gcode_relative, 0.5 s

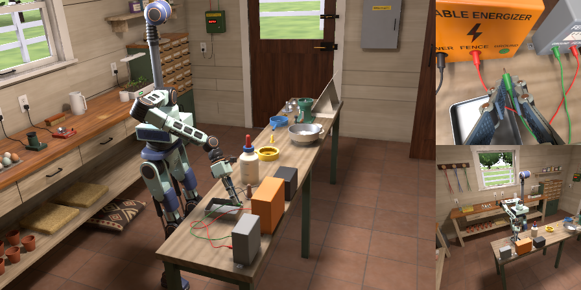R 539 -356 107, 51 -35 -79, -2 -92 40, 13. Base. Camera 1121 -1833 1078, -37 84 -40, 93 37 -7

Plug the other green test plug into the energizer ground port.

G91 G1 X39.9 Y-16.2 Z-38.7 A0.1 B-0.7 C-0.7 S0.1
